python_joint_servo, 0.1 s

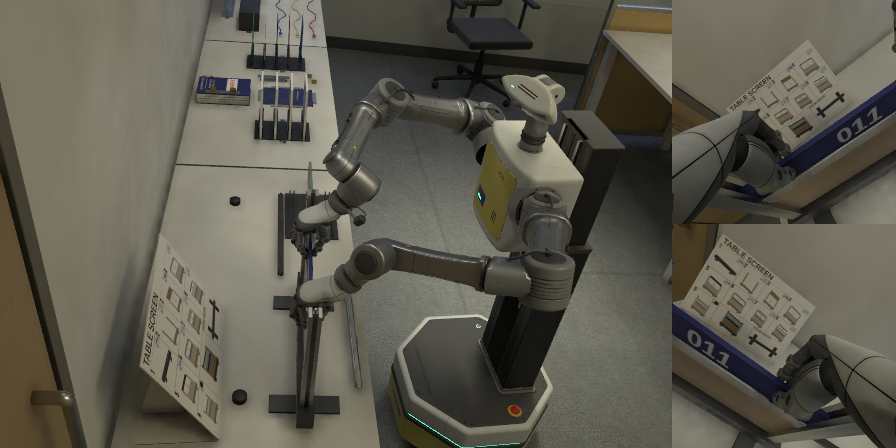R joints 114 12 -90 58 -98 75 -103, 670 187 239, 1 -1 -100, 99 -10 1, 3, tips 17 39 133, 25 59 135, 7 59 135, -11 46 60. L joints 93 87 -94 105 81 -47 39, 696 427 240, 2 0 -100, -99 11 -2, 3, tips 17 -41 133, 26 -60 135, 7 -60 135, -11 -46 60. Torso joints 605. Base. Camera 894 1442 1317, -17 -77 -61, -98 15 9
right.servo_j([1.982, 0.214, -1.573, 1.005, -1.718, 1.303, -1.790])
right.gripper.move(0.003)
right.move_thumb(0.017, 0.039, 0.133)
right.move_index(0.025, 0.059, 0.135)
right.move_middle(0.007, 0.059, 0.135)
right.move_ring(-0.011, 0.046, 0.060)
left.servo_j([1.627, 1.510, -1.639, 1.832, 1.413, -0.814, 0.683])
left.gripper.move(0.003)
left.move_thumb(0.017, -0.041, 0.133)
left.move_index(0.026, -0.060, 0.135)
left.move_middle(0.007, -0.060, 0.135)
left.move_ring(-0.011, -0.046, 0.060)
torso.move(0.605)
base.move(0.000, 0.000, 0.000)

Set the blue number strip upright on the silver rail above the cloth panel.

right.servo_j([1.982, 0.213, -1.572, 1.003, -1.717, 1.304, -1.792])
right.gripper.move(0.000)
right.move_thumb(0.013, 0.053, 0.129)
right.move_index(0.024, 0.052, 0.132)
right.move_middle(0.006, 0.052, 0.132)
left.servo_j([1.626, 1.510, -1.639, 1.830, 1.416, -0.813, 0.680])
left.gripper.move(0.000)
left.move_thumb(0.012, -0.054, 0.128)
left.move_index(0.024, -0.053, 0.133)
left.move_middle(0.006, -0.054, 0.132)
